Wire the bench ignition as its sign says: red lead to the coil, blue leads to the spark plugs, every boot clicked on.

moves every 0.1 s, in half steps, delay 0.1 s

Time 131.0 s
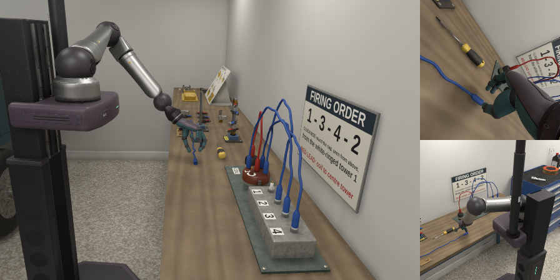C519 R492615562513595472599489509029t515525624i523569625m506569625r490541566l478539559e400504586

hold
R499504497
R501526498
R503548499
R505560498
R505552498t500505500i500495500m500495500
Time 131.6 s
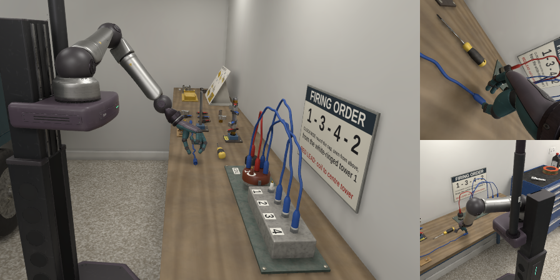C519 R493620562513595472599489509029t515525624i523569625m506569625r490541566l478539559e403508587

R504536497
R501520498i500495500m500495500
Rt500504500i500495500m500495500
R498502499i500495500m500495500
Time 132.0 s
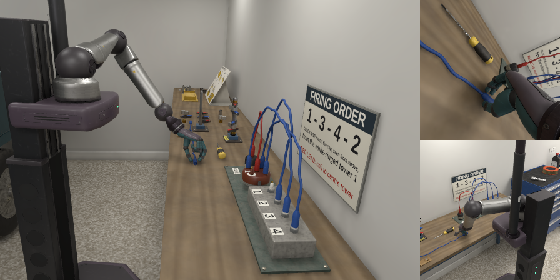C519 R494626562513595472599489509019t514529624i523563625m506564625r490541566l478539559e406511587

Rt501504500i500495500m500495500
Rt501500500i500499500m500495500
Rt501501500i500498500m500499500
Rt502513496i499493497m500495497r500500498l501500499
